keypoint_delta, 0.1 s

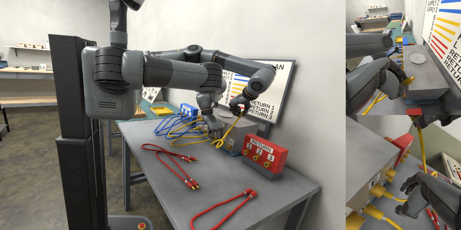R 251 377 829, 7 98 19, 44 14 -89, 41, tips 16 19 124, 26 77 125, 6 77 124, -13 40 64. L 355 216 790, 41 87 28, 69 -9 -72, 9, tips 16 -36 122, 25 -62 124, 6 -61 124, -14 -43 56. Base. Camera 1279, 2 30 95, 100 -8 0

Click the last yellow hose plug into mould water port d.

R489495498497503488496498497t500499500i500498500m500499500r500500502 L500500500494501507507499494t505471486i499516494m500515493r500500500 B500500500
